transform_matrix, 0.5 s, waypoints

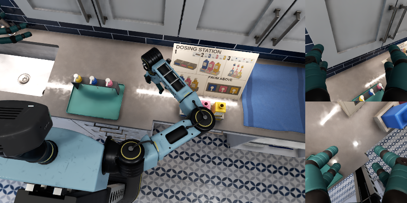R 451 -279 223, -5 -13 -99, -64 -76 13, 63, tips 19 -40 131, 19 40 131, -19 40 131, -19 -40 131. L 453 216 601, 84 -49 -24, -50 -86 0, 112, tips 19 66 131, 19 -66 131, -19 -66 131, -19 66 131. Base. Camera 29 -307 1201, 32 4 -95, 13 -99 0
right matrix: 0.768 -0.638 -0.053 0.451 -0.639 -0.758 -0.129 -0.279 0.042 0.133 -0.990 0.223; gripper: 0.063; thumb: 0.019 -0.040 0.131; index: 0.019 0.040 0.131; middle: -0.019 0.040 0.131; ring: -0.019 -0.040 0.131
left matrix: 0.207 -0.502 0.840 0.453 -0.116 -0.865 -0.488 0.216 0.971 0.004 -0.237 0.601; gripper: 0.112; thumb: 0.019 0.066 0.131; index: 0.019 -0.066 0.131; middle: -0.019 -0.066 0.131; ring: -0.019 0.066 0.131
base: 0.000 0.000 0.000

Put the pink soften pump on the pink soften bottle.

right matrix: 0.988 -0.155 -0.010 0.465 -0.155 -0.988 -0.025 -0.070 -0.006 0.026 -1.000 0.223
left matrix: 0.206 -0.503 0.840 0.453 -0.115 -0.864 -0.489 0.217 0.972 0.004 -0.236 0.601
